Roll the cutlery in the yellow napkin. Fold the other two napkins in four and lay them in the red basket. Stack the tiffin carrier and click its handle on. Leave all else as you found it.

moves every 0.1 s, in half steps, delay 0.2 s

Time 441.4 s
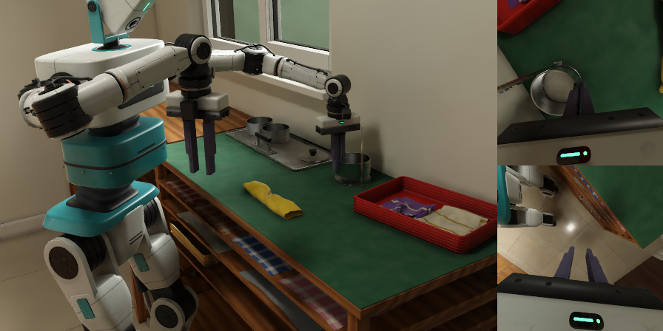C521 R467615541499600500591500458030e413564491 L561668666500600500404500471003e499584705

hold
L500500500
hold
L500502500
L500506500
L500508500
L500506500
L500506500
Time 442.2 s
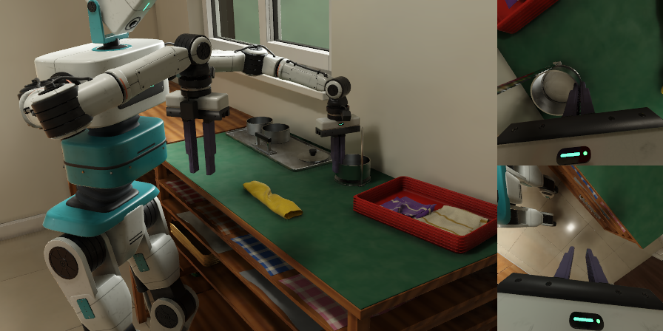C521 R467615540499600500591500458030e413564491 L561669666500600500404500472003e499585705

L500508500
L500508500
L500506500
L500506500
L500508500
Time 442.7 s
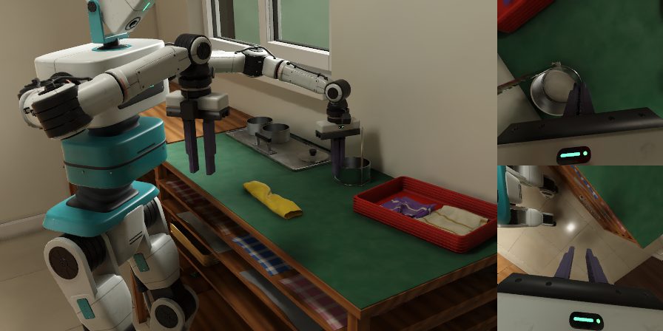C521 R467615541499600500591500458030e413564491 L561671666500600500404500472003e499586704

L500500500
hold
hold
hold
hold
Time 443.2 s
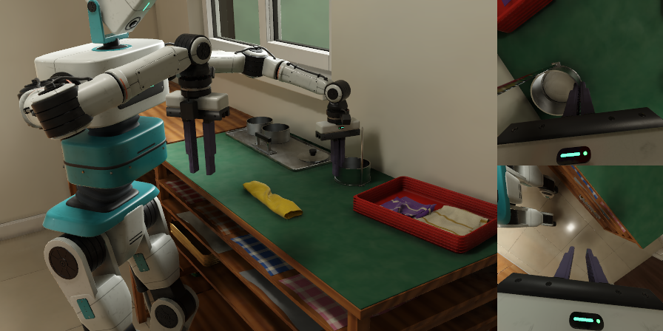C521 R467615541499600500591500458030e413564491 L561671666500600500404500472003e499586705

hold
L500500500500500500516
hold
hold
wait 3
L500486500
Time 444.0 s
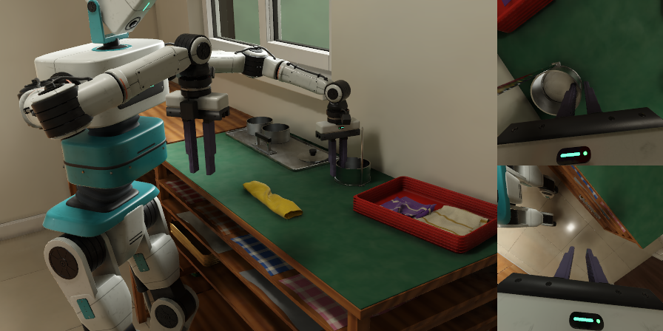C521 R467615540499600500591500458030e413564491 L561671666500600500404500472019e499586704

L500472500
L500464500
L500462500
L496460499
L485462495
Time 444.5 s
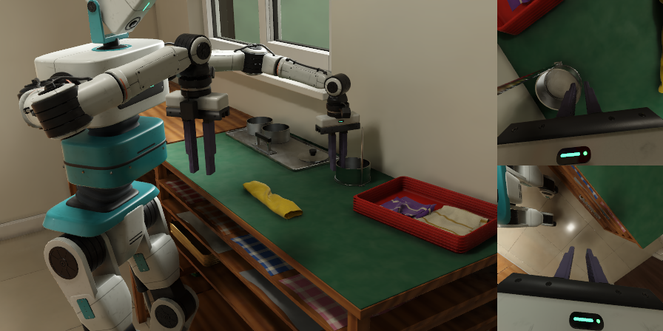C521 R467615540499600500591500458030e413564491 L561665666500600500404500472019e499584705

L456464484
L430466482
L428472500500496500500
L439478525500494502500
L441484554500494502500
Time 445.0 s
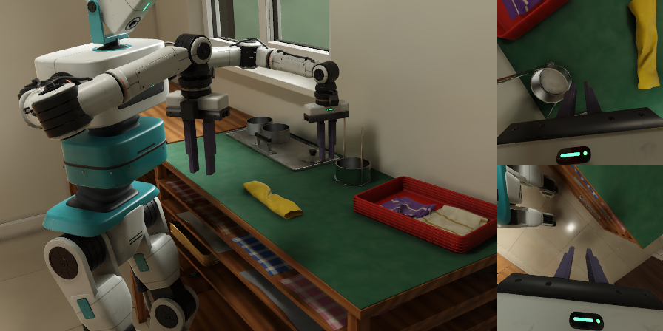C521 R467615540499600500591501458030e413564491 L550655663501600500404501471019e495580712

L438486574500494502500
L440492583500492502500
L448496585500492502500
L454498584500494502500
L459500583500496502500
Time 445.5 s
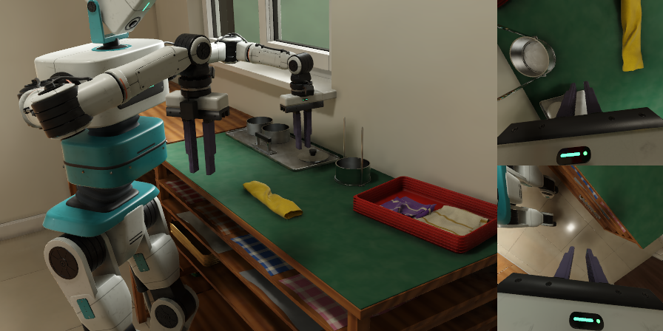C521 R467615541499600500591501458030e413564491 L534651680501600500406501465019e480578729

L463500582500496502500
L467500585502496502500
L468500587502494502500e439498527
L470500588e437500525
L472500588500496500500e443498518
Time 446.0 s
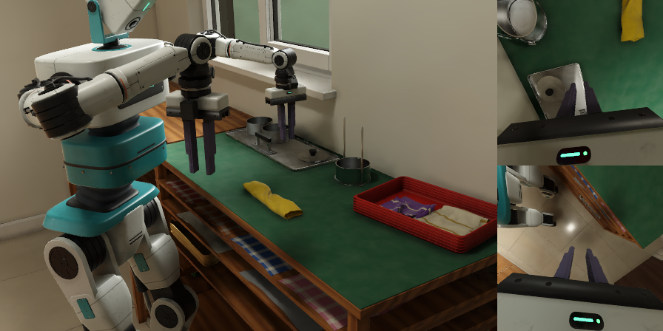C521 R467615540499600500591501458030e413564491 L523651704500600500408500461019e460576741

L474500588500494500500e446498514
L476502589502494500500e455500510
L476500587502496500500
L476500587500496500500
L476500589500494500500
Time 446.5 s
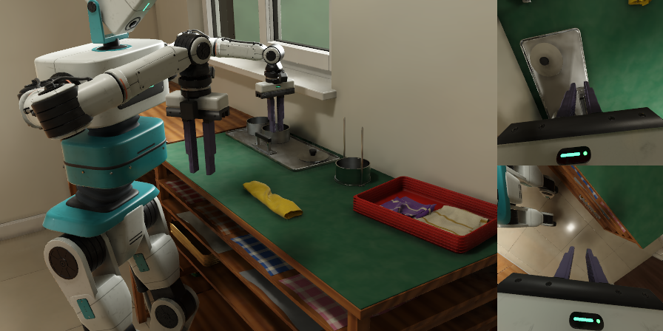C521 R467615541499600500591500458030e413564491 L516651728500600500410500456019e444576746

L477502591
L481506592502498500500
L483512593502498500500e489506502
L484518591
L485524575500498498500
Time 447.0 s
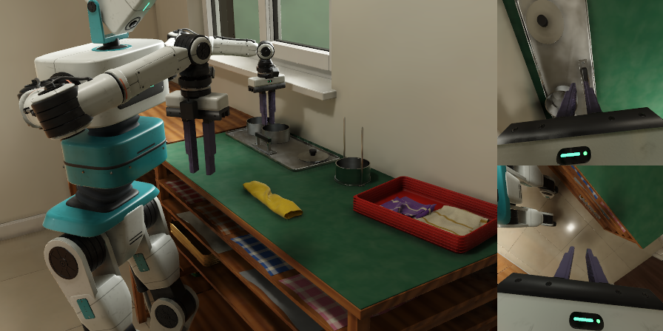C521 R467615540499600500591500458030e413564491 L510652753500600500412500453019e436575747

L488530555
L492538535502498500500
L495544521
L496542509
L498536502
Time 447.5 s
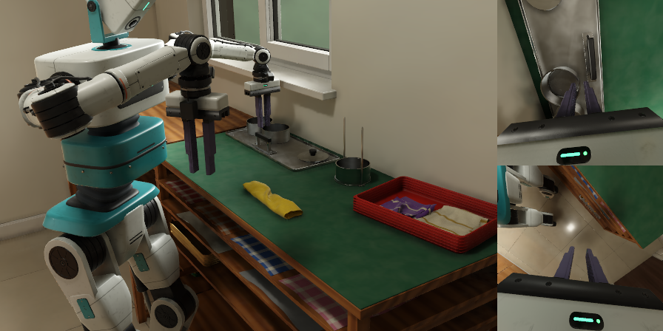C521 R467615540499600500591500458030e413564491 L506661769500600499412499452019e437576747

L500530500
L500526500
L500522500
L500516500
L500510500
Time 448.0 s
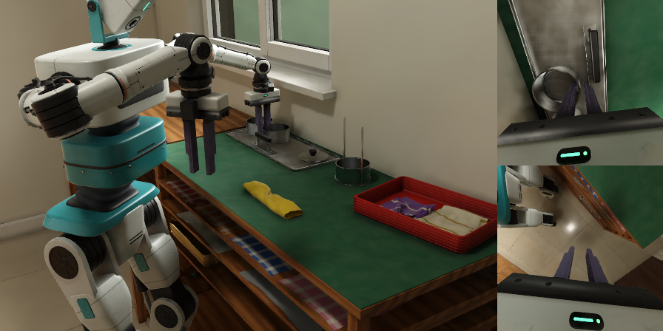C521 R467615540499600500591500458030e413564491 L506670770500600500412500452019e439577746

hold
hold
hold
L500500500500500500480
hold
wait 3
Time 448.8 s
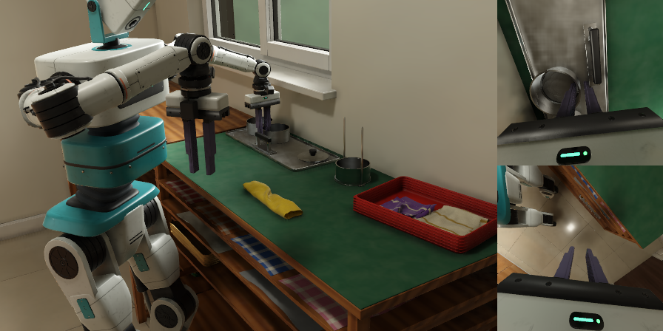C521 R467615540499600500591500458030e413564491 L506672770500600500412500452019e440578746

hold
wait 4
L500488500
L500474500
L500466498
L498462498e485498503
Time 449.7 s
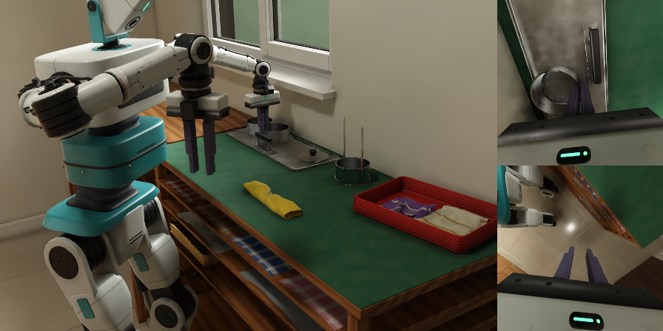C521 R467615541499600500591500458030e413564491 L506671770500600500412500452003e439578746

L499454494502502500500e481500502
L502448484
L505442468500502500500
L507440450
L513446435500504500500
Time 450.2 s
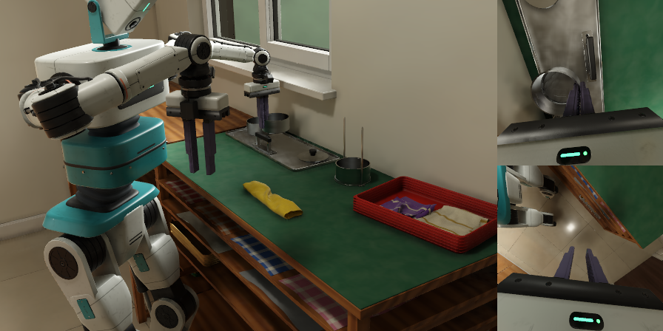C521 R467615541499600500591500458030e413564491 L506659768500600501412500453003e435577747

L519454424
L525462415498502500500
L529468408498502502500
L532470405498504502500
L536468404
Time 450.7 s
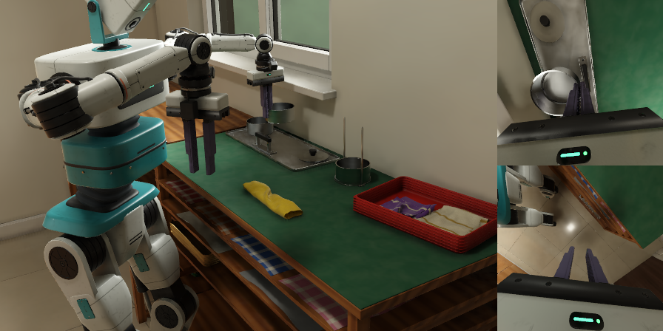C521 R467615540499600500591500458030e413564491 L510645750500600501411501455003e435574747

L537464408500504500500
L536462412500504500500
L537458416498504500500
L539454419498506500500
L541456419500506500500
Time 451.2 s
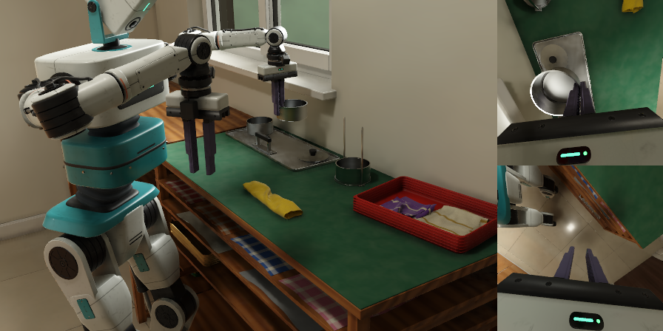C521 R467615541499600500591500458030e413564491 L520636724499600501409500458003e448574745

L543458419500506500500
L547460420500506498500
L552462422498506498500
L556466422498506500500e577494448
Re500498500 L560474423500506500500e575488441
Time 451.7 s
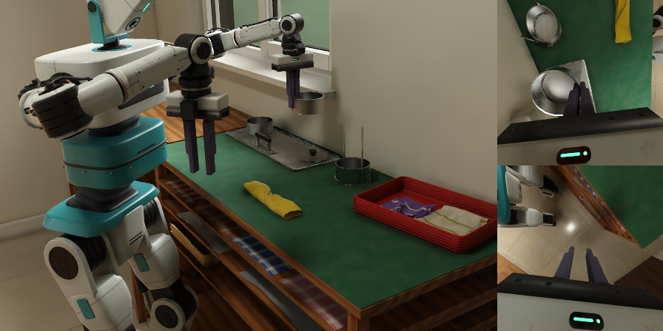C521 R467615541499600500591500458030e413564491 L531624702500600501407500463003e468576737

L562486426500506498500
L561492428500506498500
L553496436500506498500
L547498447
L538500457500504498500
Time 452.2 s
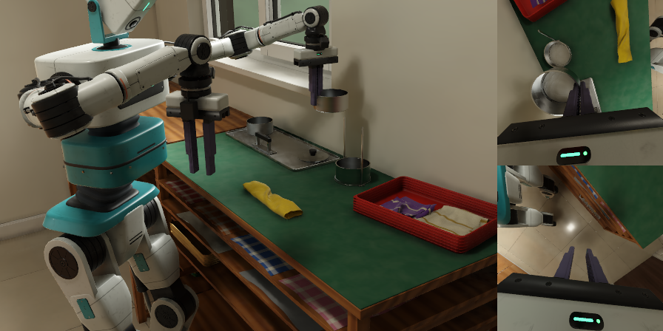C521 R467615540499600500591500458030e413563491 L548618681499600500405499468003e489574720

L530500466
L525500473498502498500
L519502480
L514508485500502498500
L511514486
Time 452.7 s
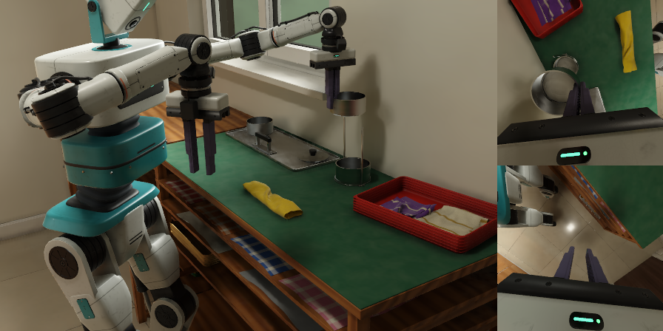C521 R467615540499600500591500458030e413563491 L558618669499600500404499471003e498573708

L509516488
L506514493
L503508497
hold
hold
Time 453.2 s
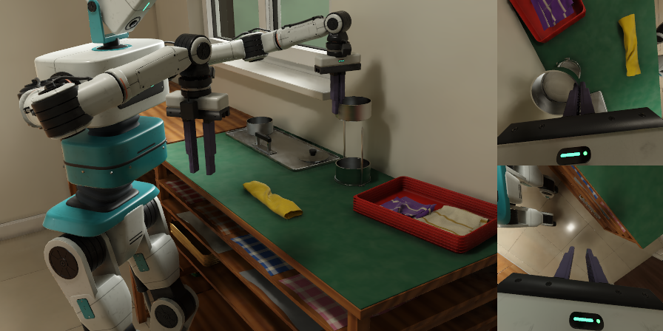C521 R467615540499600500591500458030e413563491 L561621666500600500404500472003e500574704

L500506500
L502514500
L502520500500498500500
L500522500
L500526500
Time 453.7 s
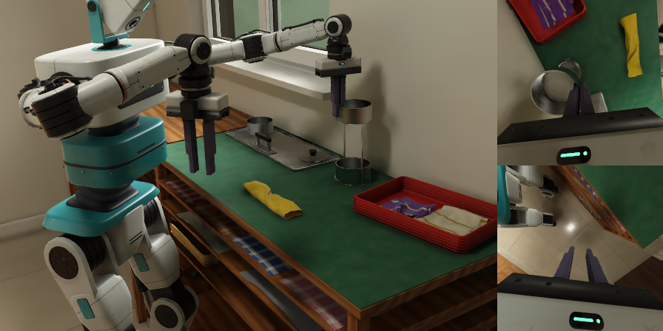C521 R467615541499600500591500458030e413563491 L561624666500600500404500472003e500575705

L500530500498500498500
L500536500e495508511
L500540500e499506506
L500546500
L500554500
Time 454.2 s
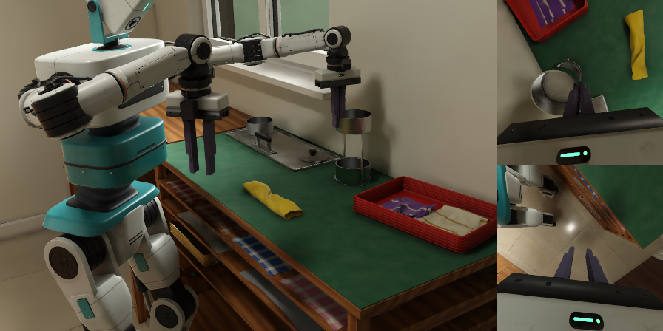C521 R467615541499600500591500458030e413564491 L561632666501600500404500471003e499577706

L500556500
L500554500500500500500
L500548500
L500542500
L500534500
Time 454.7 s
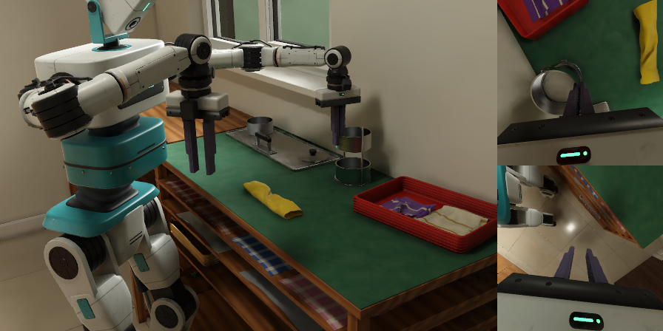C521 R467615540499600500591500458030e413564491 L561647666500600500404500471003e498582707

L500528500
L500522500
L500518500
L500510500
hold
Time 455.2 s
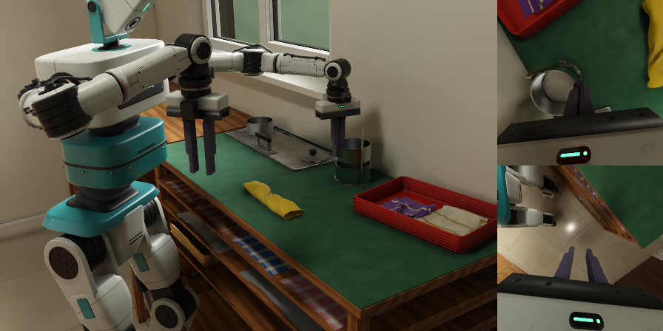C521 R467615540499600500591500458030e413564491 L561656666500600500404500471003e498585707

hold
L500500500
L500502500
L500506500
L500508500
L500508500
L500506500
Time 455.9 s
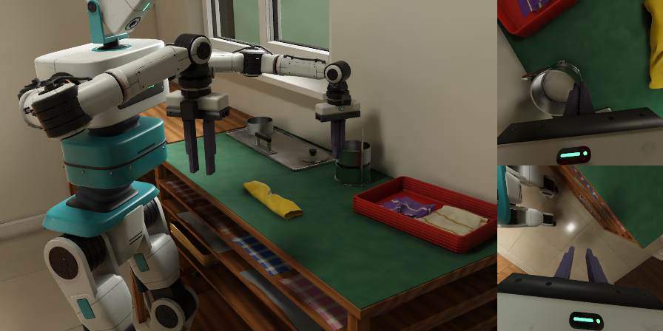C521 R467615541499600500591500458030e413564491 L561657666500600500404500471003e498586707

L498506500
L498508500
L500508500
L500506500
L500506500
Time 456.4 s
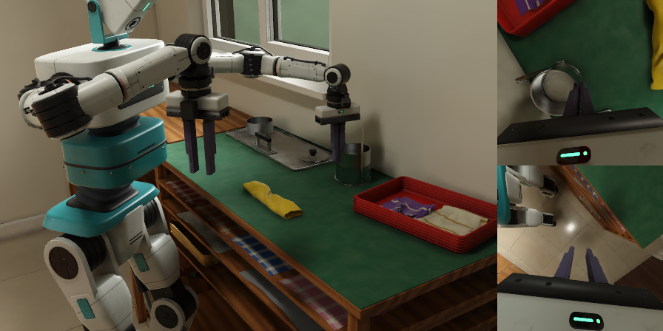C521 R467615540499600500591500458030e413564491 L561660666500600500404500471003e498587707

L500510500
L500514500
L500500500
hold
hold
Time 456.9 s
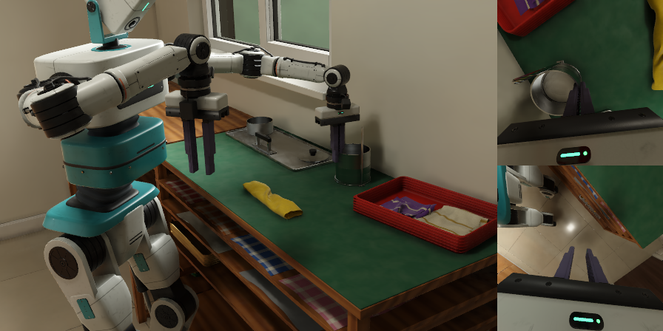C521 R467615540500600500591500458030e413564491 L561660666501600500404501471003e498587707

hold
hold
hold
L500502500500500500516
hold
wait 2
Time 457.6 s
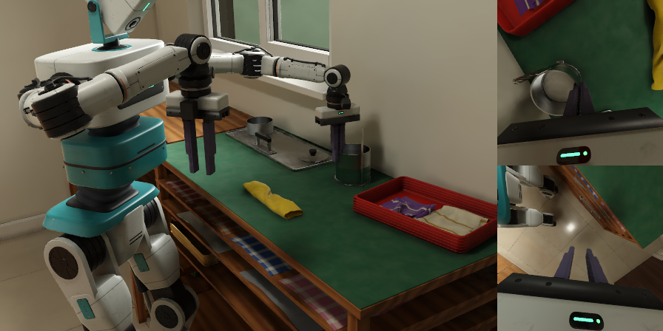C521 R467615540499600500591500458030e413564491 L561660666500600500404500471003e498587707

hold
hold
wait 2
L502486500
L502470500
L500462500
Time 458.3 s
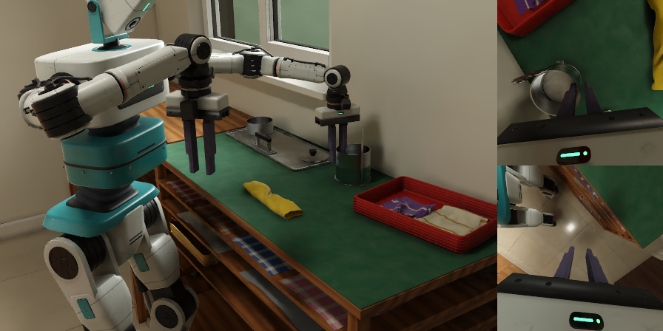C521 R467615541499600500591500458030e413564491 L561660666500600500404500471019e498587707

L498462500
L495460497
L485462495
L456462486
L429466480
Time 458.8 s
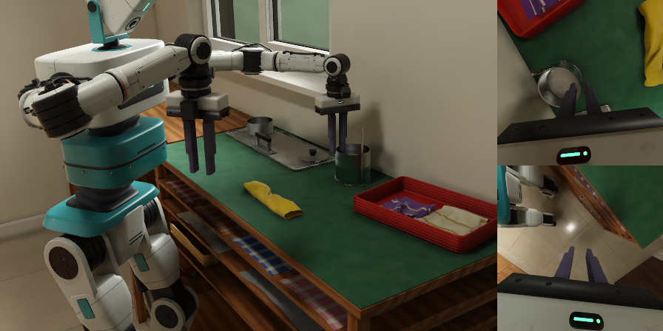C521 R467615540499600500591500458030e413564491 L560650665501600500404500471019e498584707

L430480501502498502500
L444494528502496502500
L448500558500494502500
L444500578498494502500
L443500588499494504500
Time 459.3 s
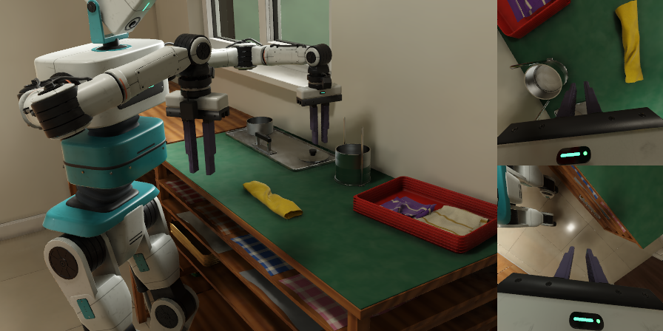C521 R467615540499600500591501458030e413564491 L545643666501600501405501470019e491582717

L445502588499494504500
L452502586500494502500
L457502583
L461502581502496500500
L465504582500494500500
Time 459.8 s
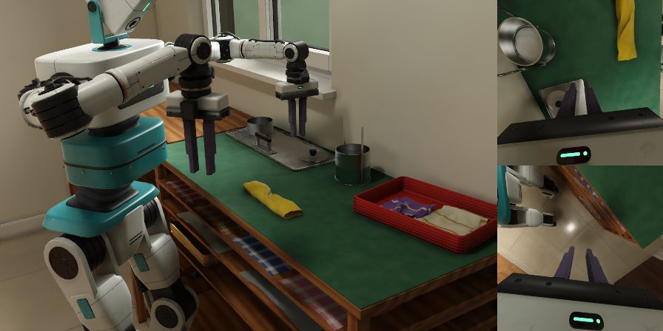C521 R467615540499600500591501458030e413564491 L531644689500600500407500464019e471578735

L467506585500496502500e434486528
L467506585500496502500
L469506585500494500500
L468508587502494500500
L469508585
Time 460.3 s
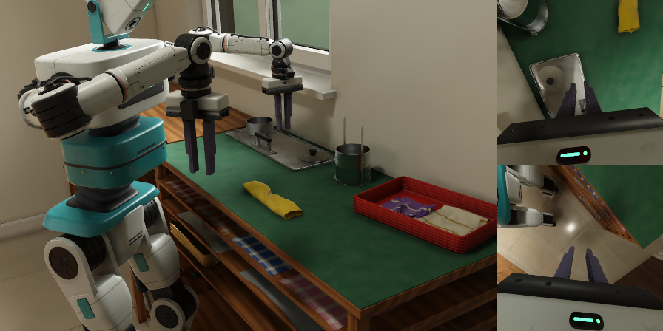C521 R467615541499600500591501458030e413564491 L521645712500600499408499460019e453573743

L470510586500496500500
L470510588500494500500
L470508588e462498504
L470508586502496500500
L470508586502496500500
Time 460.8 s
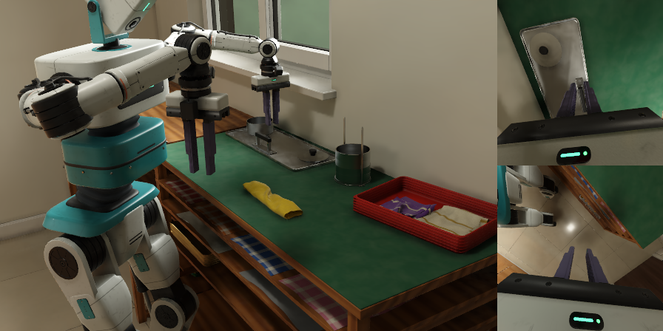C521 R467615540499600500591500458030e413564491 L512647736500600499410499456019e439569746

L470508588
L469508591500498500500
L470508596
L470510596
L471510594
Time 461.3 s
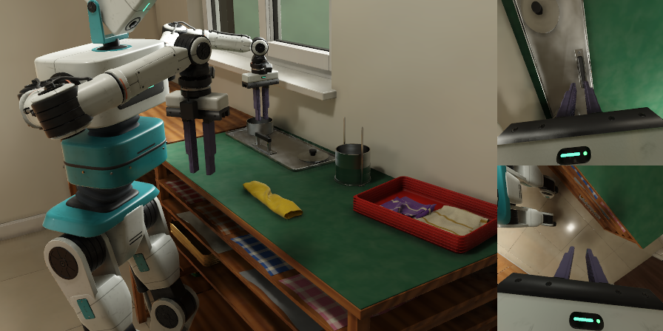C521 R467615540499600500591500458030e413564491 L504650760499600499411499454019e432568746

L471512592502498500500
L473514584
L477518575
L480524561
L483528547
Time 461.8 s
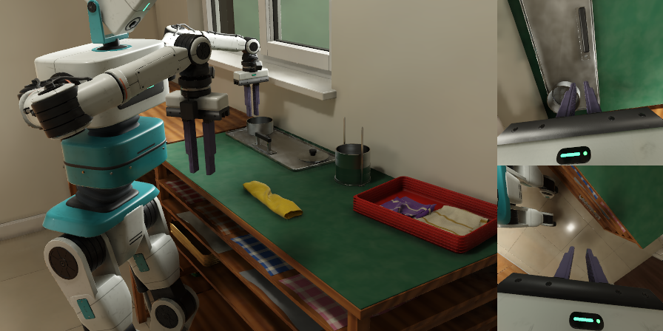C521 R467615541500600500591500458030e413564491 L495653786499600499412499453019e434571747

L489538532
L494546519
L498542510
L499534504
L500528502
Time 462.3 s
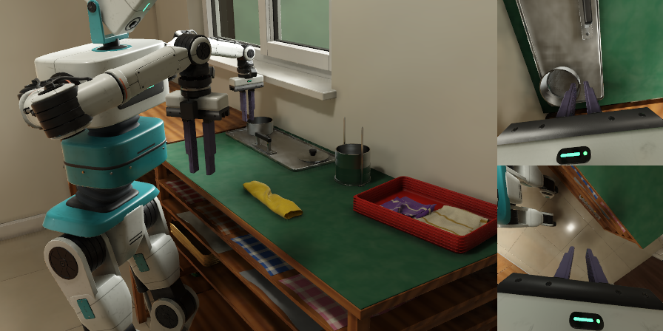C521 R467615540500600500591500458030e413564491 L491662797499600499412499453019e440576746

L500524500
L502522498
L500518500
L500510500
hold
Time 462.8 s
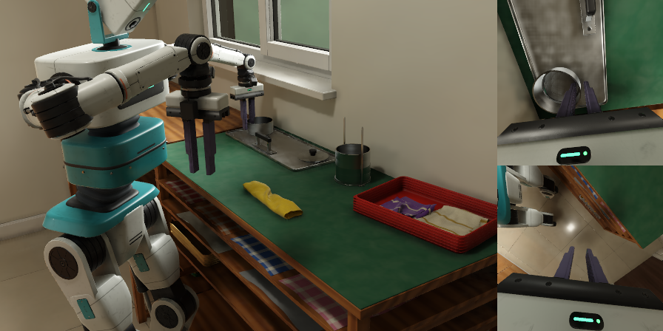C521 R467615540499600500591500458030e413564491 L491670797499600500412499453019e443579746

hold
hold
L500500502500500500480
hold
hold
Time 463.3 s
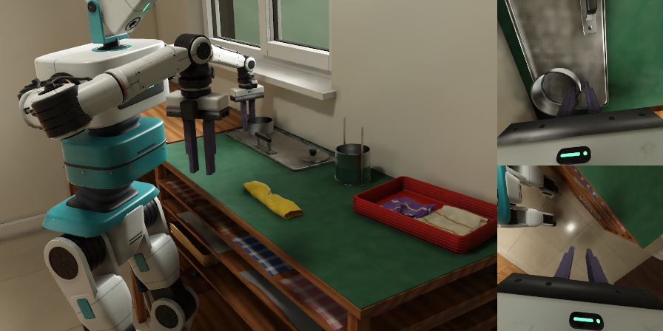C521 R467615540499600500591500458030e413564491 L492671797499600500412499453019e443579746

hold
hold
hold
hold
hold
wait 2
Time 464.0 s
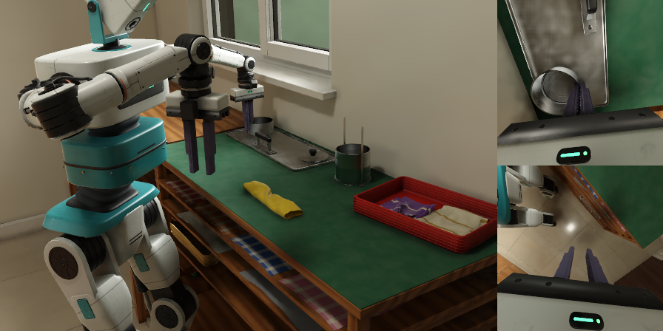C521 R467615540499600500591500458030e413564491 L492671798500600500412500453003e443579746

L498488498
L498476498500498500500
L498466498
L499460496
L500454492
L500448482500502500500
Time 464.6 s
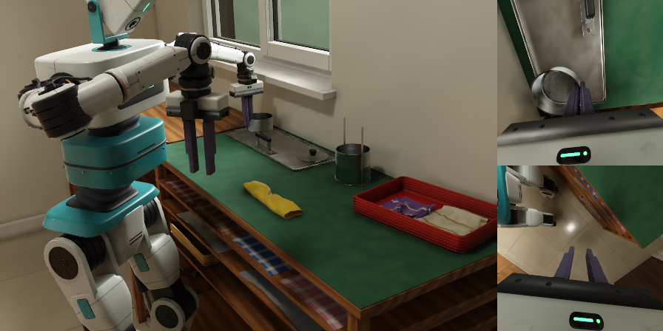C521 R467615541499600500591500458030e413564491 L491666797500600500412500452003e441577746

L504444466
L509442451500502500500
L514450436
L521460427498502500500
L527468418498504500500e480488498
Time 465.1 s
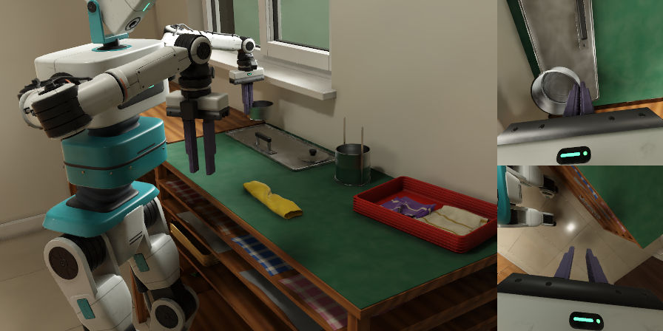C521 R467615541499600500591500458030e413564492 L493651788500600501412500453003e432570747

L533474409e490496500
L536478404
L538478402498502500500
L539480400
L543480401498502500500
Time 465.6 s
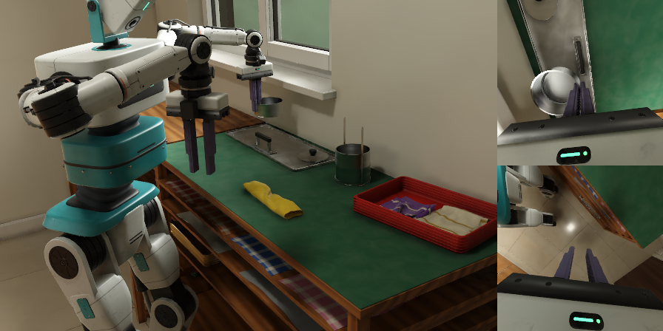C521 R467615541499600500591500458030e413563491 L501643764500600501411500455003e428566746

L544478403498502500500
L543474407498504500500
L543472411
L542472413498504500500
L544472414
